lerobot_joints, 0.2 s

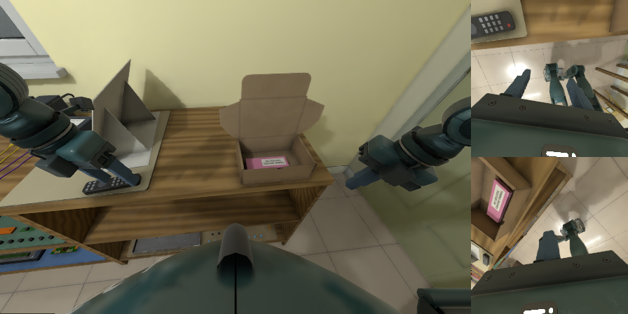R joints 94 89 -87 133 100 -78 74, 337 -286 942, 15 27 -95, -48 -82 -31, 0. L joints 76 79 -55 135 104 -94 45, 321 260 984, 11 -20 -97, -21 -96 17, 72. Torso joints 330. Base. Head 0 45. Camera 111 0 1260, 71 0 -71, 0 -100 0
{"right_j1.pos": 94.5, "right_j2.pos": 88.5, "right_j3.pos": -86.7, "right_j4.pos": 132.8, "right_j5.pos": 100.4, "right_j6.pos": -78.1, "right_j7.pos": 74.4, "right_grip.pos": 0, "left_j1.pos": 75.6, "left_j2.pos": 78.9, "left_j3.pos": -55.2, "left_j4.pos": 134.9, "left_j5.pos": 104.0, "left_j6.pos": -93.6, "left_j7.pos": 45.5, "left_grip.pos": 66, "t1.pos": 330.1, "forward.pos": 0.0, "left.pos": 0.0, "turn_left.pos": 0.0, "pan.pos": 0.0, "tilt.pos": 45.1}

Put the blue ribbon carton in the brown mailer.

{"right_j1.pos": 94.5, "right_j2.pos": 88.4, "right_j3.pos": -86.7, "right_j4.pos": 132.8, "right_j5.pos": 100.4, "right_j6.pos": -78.2, "right_j7.pos": 74.5, "right_grip.pos": 0, "left_j1.pos": 75.5, "left_j2.pos": 79.0, "left_j3.pos": -55.2, "left_j4.pos": 134.9, "left_j5.pos": 104.0, "left_j6.pos": -93.5, "left_j7.pos": 45.3, "left_grip.pos": 66, "t1.pos": 330.1, "forward.pos": -10.1, "left.pos": 23.5, "turn_left.pos": -2.0, "pan.pos": 0.0, "tilt.pos": 45.0}
